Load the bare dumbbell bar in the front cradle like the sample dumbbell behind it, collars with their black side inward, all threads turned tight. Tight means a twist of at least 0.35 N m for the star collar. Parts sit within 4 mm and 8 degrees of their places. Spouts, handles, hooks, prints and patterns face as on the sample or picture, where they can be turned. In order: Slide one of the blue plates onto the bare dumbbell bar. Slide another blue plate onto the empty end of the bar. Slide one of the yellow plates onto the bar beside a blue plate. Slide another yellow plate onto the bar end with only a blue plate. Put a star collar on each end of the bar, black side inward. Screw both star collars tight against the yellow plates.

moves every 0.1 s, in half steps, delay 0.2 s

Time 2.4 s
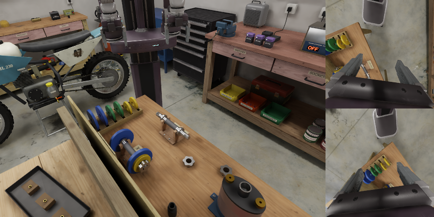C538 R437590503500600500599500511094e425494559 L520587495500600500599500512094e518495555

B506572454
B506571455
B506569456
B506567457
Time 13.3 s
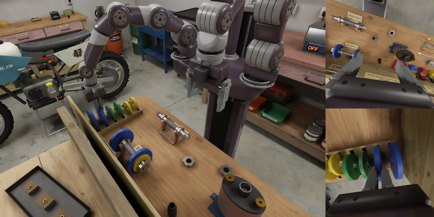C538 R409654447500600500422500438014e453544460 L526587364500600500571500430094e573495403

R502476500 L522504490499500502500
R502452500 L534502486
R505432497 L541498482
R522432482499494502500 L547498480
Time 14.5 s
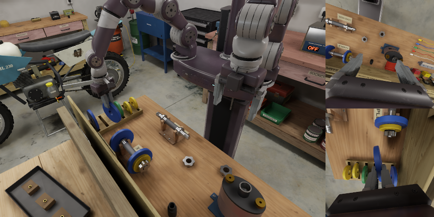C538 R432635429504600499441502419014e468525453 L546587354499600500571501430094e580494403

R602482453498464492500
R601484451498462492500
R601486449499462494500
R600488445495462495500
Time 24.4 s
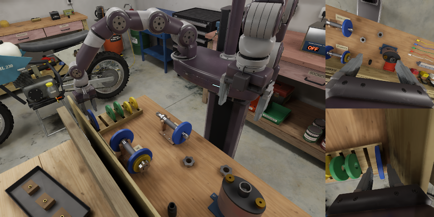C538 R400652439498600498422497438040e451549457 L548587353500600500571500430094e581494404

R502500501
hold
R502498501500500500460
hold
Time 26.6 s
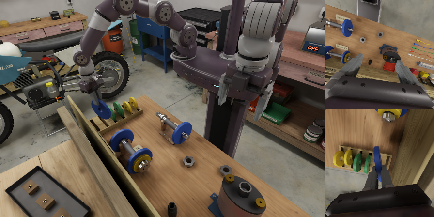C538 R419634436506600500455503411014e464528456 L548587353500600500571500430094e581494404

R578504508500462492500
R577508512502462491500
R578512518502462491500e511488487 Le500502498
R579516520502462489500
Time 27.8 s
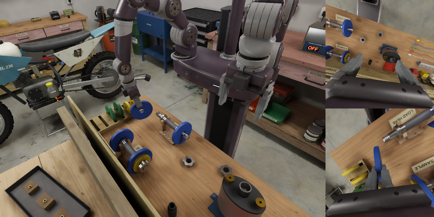C538 R465647444519598511539503408014e473525448 L548587353500600500571500430094e581494404

R542510512500472492500
R535506510501478494500
R520500505501488496500
hold
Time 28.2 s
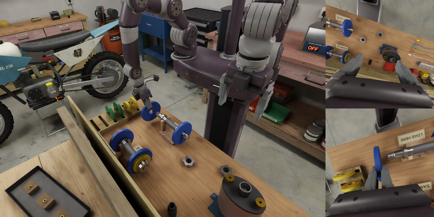C538 R475652447521596516559500419014e474528444 L548587353500600500571500430094e581494404

hold
R500492502
hold
hold
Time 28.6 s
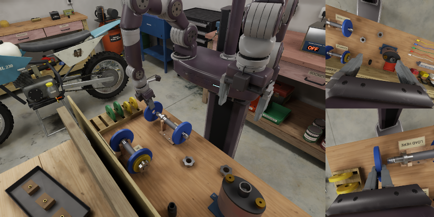C538 R477653447521596517562500422014e474528444 L548587353500600500571500430094e581494404

R508492500
R514492497
R518492489
R520492483
R525492475
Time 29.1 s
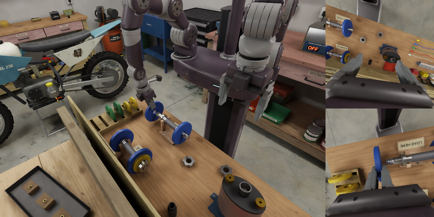C538 R479652446521596517562500422014e476528443 L548587353500600500571500430094e581494404

R526492473
R526492471
R526492473
R523492476
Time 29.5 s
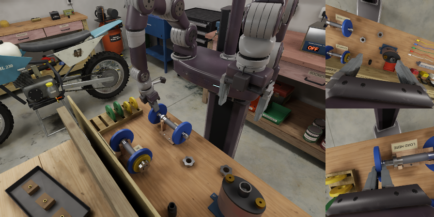C538 R484652440521596517562500422014e480528438 L548587353500600500571500430094e581494404

R520492479
R517494484
R512494489
hold
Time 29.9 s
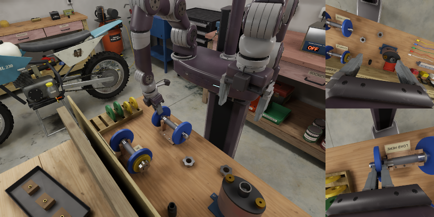C538 R488652435521596517562500422014e483528435 L548587353500600500571500430094e581494404

hold
hold
R503500503500500500512
hold
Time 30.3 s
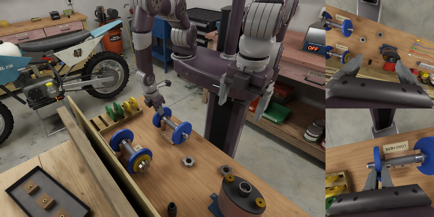C538 R488652434521596517562500422014e485528434 L548587353500600500571500430094e581494404

hold
hold
R498494500
R496482499
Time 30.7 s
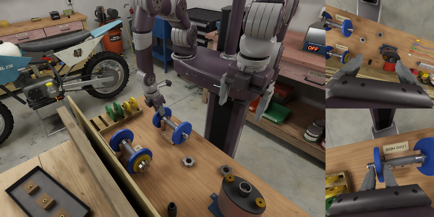C538 R489653434521596517562500422026e485529434 L549587353500600500571500430094e581494404

R493464496
R492446492
R486440495500504500506
R482444500500512500500
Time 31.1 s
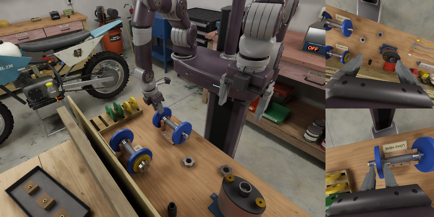C538 R487646433521596517562500422026e487523437 L549587353500600500571500430094e581494404

R477452506502522500500
R472460511502530500500
R469466516502534501500
R466472521502536501500
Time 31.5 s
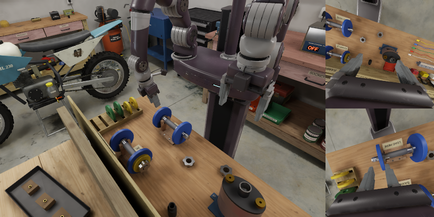C538 R482635434523596514550500413032e487515445 L549587353500600500571500430094e581494404

R464478523502538501500
R461484526503538503500
R458490529503538503500
R457494533503538503500
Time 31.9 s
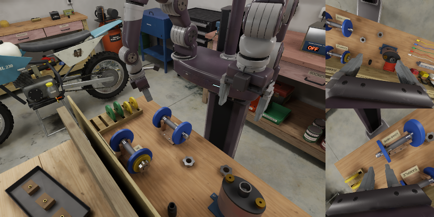C538 R475631438525596509527502404032e485513450 L549587353500600500571500430094e581494404

R455500536503538503500
R453506536503538503500
R452512539503538503500
R452518540503538505500
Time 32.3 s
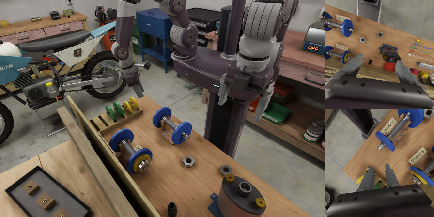C538 R465630445525597504498504400032e480513457 L548587353500600500571500430094e581494404

R453522542501538506500
R453526544501536506500
R453532544501536506500
R455534544502538508500
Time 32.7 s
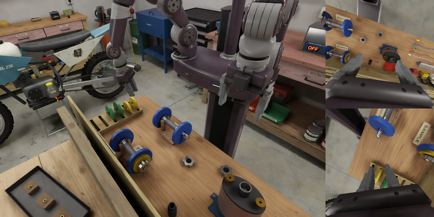C538 R454635455523597497467505406032e471517466 L548587353500600500571500430094e581494404

R455536542502538508500
R457538541500538508500
R460538539500536508500
R464536538500534508500
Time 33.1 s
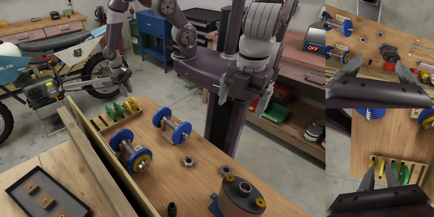C538 R445642463518598493444504417032e465522471 L548587353500600500571500430094e581494404

R471532532499530506500
R477526524499526506500
R485518516501518506500
R496506507
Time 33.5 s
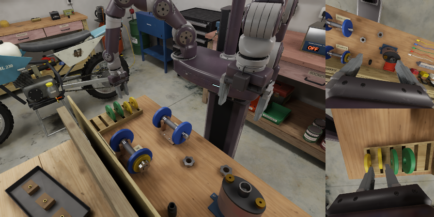C538 R438650471512599489426501433032e459528478 L548587353500600500571500430094e581494404

R500500502
hold
hold
hold
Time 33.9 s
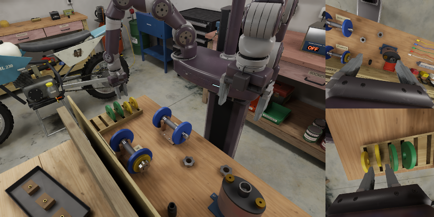C538 R436652472509599489422500438032e458530479 L548587353500600500571500430094e581494404

R512498491
R519502483
R520512481
R515526486
R512538491
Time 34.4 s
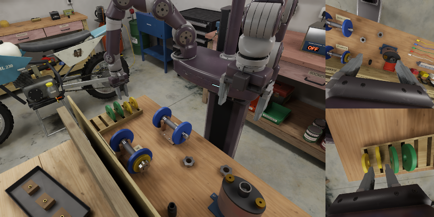C538 R438652470509599489422500437032e458530478 L548587353500600500571500430094e581494404

R509544494
R505534497498500500500
R504520499
R502508500
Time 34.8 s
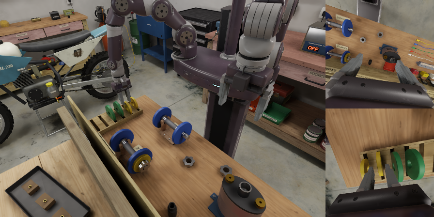C538 R440660468509599489422500438032e455536475 L548587353500600500571500430094e581494404

hold
hold
R502496500500500500468
hold
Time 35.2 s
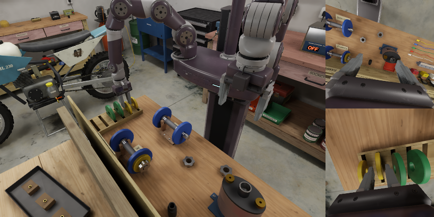C538 R440663467509599488422500438032e454539475 L548587353500600500571500430094e581494404

R502498501
hold
hold
hold
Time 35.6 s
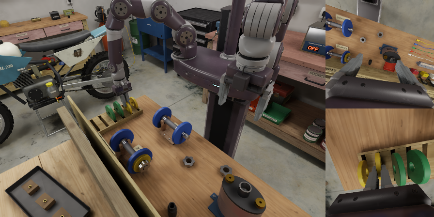C538 R440663467509599488422500437012e454539475 L548587353500600500571500430094e581494404

R502488501
R502476501
R502456500
R504442499
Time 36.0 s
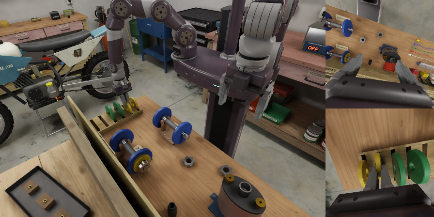C538 R440662467509599488422500438012e455537475 L548587353500600500571500430094e581494404

R512438497500492500500
R519440493501482498500
R526446488501474496500
R531454484501468496500
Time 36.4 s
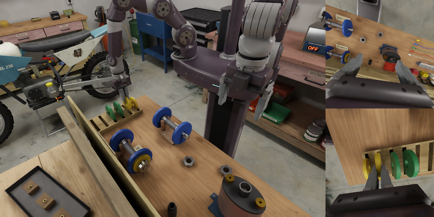C538 R442651467510599489425500434012e461527475 L548587353500600500571500430094e581494404

R535460483501464496500
R539464484501464494500
R541470484501462494500
R541476482501462494500
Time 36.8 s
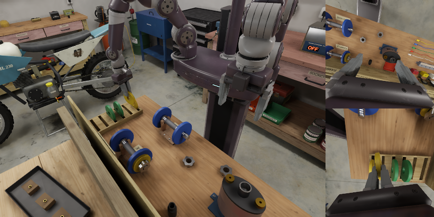C538 R448642463515599493443503418012e467520471 L548587353500600500571500430094e581494404

R541482482501462494500
R541486482501462496500
R543494483501462496500
R541498484499462494500
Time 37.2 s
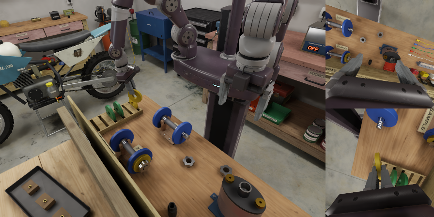C538 R456638459521598499469506405012e472517466 L548587353500600500571500430094e581494404

R541504484499462494500
R539512484499462494500
R535518485499462494500
R534522488497462497500
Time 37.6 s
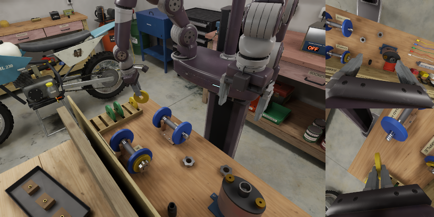C538 R465639455523597505497506400012e474518460 L548587353500600500571500430094e581494404

R534526488497462497500
R532530488497462497500
R528532489497462497500
R526532489497464497500
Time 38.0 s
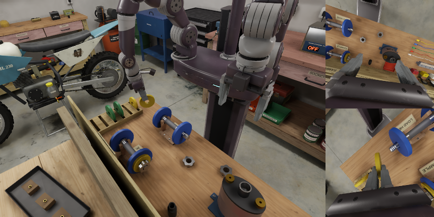C538 R472645452524596511526504403012e474522453 L548587353500600500571500430094e581494404

R524532490497466497500
R521530493497466497500
R515526494498470499500
R511520495500478498500e493522473 Le500500500
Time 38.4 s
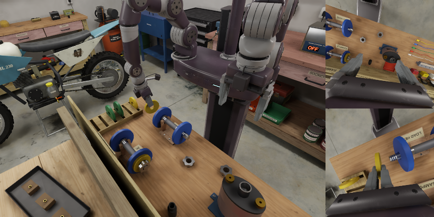C538 R476652450523596514548502412012e473528447 L548587353500600500571500430094e581494404

R508508498500488498500
hold
R502496501
hold
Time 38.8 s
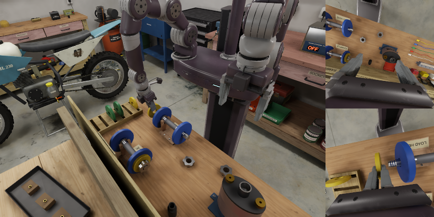C538 R479657448522596517562500422012e472532442 L548587353500600500571500430094e581494404

hold
hold
R505498497
R510498491
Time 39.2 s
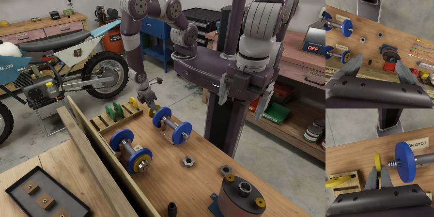C538 R479657448521596517562500422012e472532442 L548587353500600500571500430094e581494404

R515498486
R518498481
R521496478
R521496478
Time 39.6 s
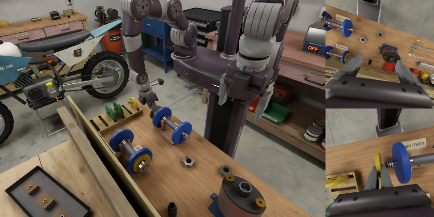C538 R481657446521596517562500422012e474532440 L548587353500600500571500430094e581494404

R518496481
R512498489
R507498496
hold
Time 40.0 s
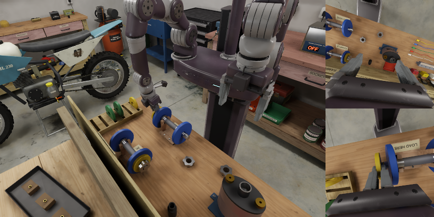C538 R484657441521596517562500422012e478533436 L549587353500600500571500430094e581494404

hold
R500500502500500500510
R500500502502500500505
R502498501
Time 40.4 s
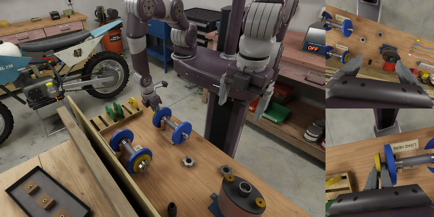C538 R485657441521596517562500422022e478532436 L548587353500600500571500430094e581494404

R500486498500500500500
R494468493
R489442490
R485422489500502500515
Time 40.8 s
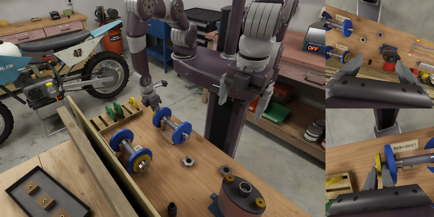C538 R484654440522596517562500422017e479530437 L548587353500600500571500430094e581494404

R482422494500510500500
R480434501500518500500
R478448510500526500500
R475458516500532500500
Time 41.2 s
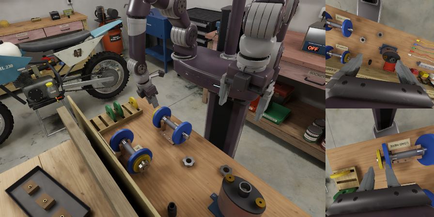C538 R481641439522596516558500419032e483520443 L549587353500600500571500430094e581494404

R474466521502536500500
R473472525502538500500
R470480530502538500500
R471486532502538500500
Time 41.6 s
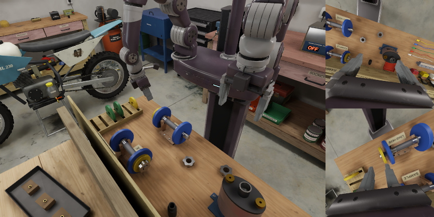C538 R474631443526596509534500406032e483512453 L548587353500600500571500430094e581494404

R469492534502538500500
R468496539502538500500
R467502541502538501500
R467506541502538501500
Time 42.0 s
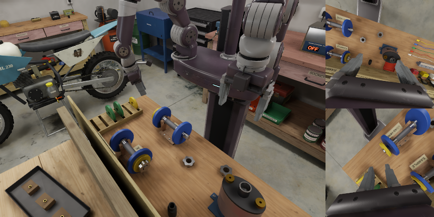C538 R468630449528596503509501400032e480512459 L548587353500600500571500430094e581494404

R467512543502538500500
R466518545502538501500
R466524547502538501500
R468530547500538502500
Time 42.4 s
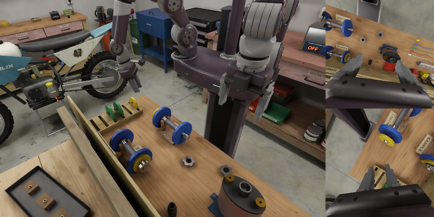C538 R460632459528596495476502403032e473514469 L548587353500600500571500430094e581494404

R470534546501538504500
R470536546501538504500
R472540544501538504500
R473542542501536504500
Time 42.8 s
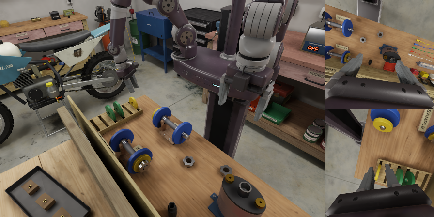C538 R453640469525596488450502414032e466520478 L548587353500600500571500430094e581494404

R476540537501534504500
R477538534501534504500
R482532529501528504500
R487524522501522504500
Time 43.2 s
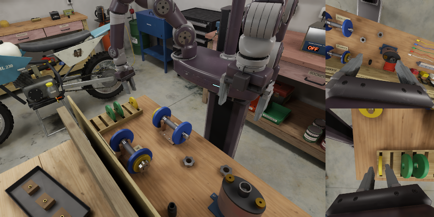C538 R448649478519597482429501430032e460527486 L548587353500600500571500430094e581494404

R495512512
R501504504500504502500
R502498500
hold
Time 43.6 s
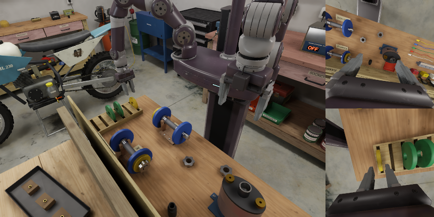C538 R446652481516597481422500438032e458530489 L548587353500600500571500430094e581494404

hold
hold
R505510497
R506524492
R508536490
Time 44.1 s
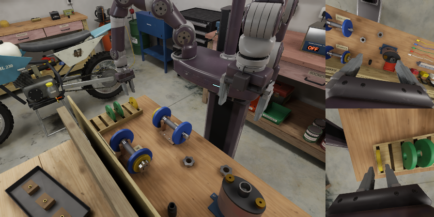C538 R446653480515597481422500438032e458531489 L548587353500600500571500430094e581494404

R510542489
R508532492
R505518497
R504506499
